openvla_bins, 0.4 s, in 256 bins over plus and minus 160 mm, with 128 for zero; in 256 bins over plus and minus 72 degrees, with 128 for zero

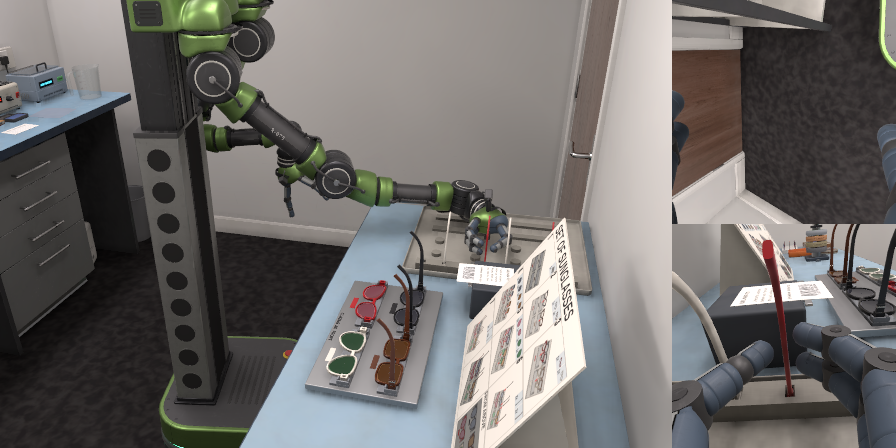R 345 51 1417, -24 51 -83, -97 -10 23, 14, tips 0 -16 146, 12 15 147, -12 15 147. L -88 -64 2007, 51 84 19, -80 38 47, 126, tips 0 75 145, 12 -74 147, -12 -74 147. Base. Camera 1652, -2 -90 -44

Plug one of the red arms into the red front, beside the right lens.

128 128 127 128 128 128 24 128 130 128 128 126 128 128 126 128 128 128 128 128 128 128 255 128 128 128 128 128 128 128 128 128 128 128 128
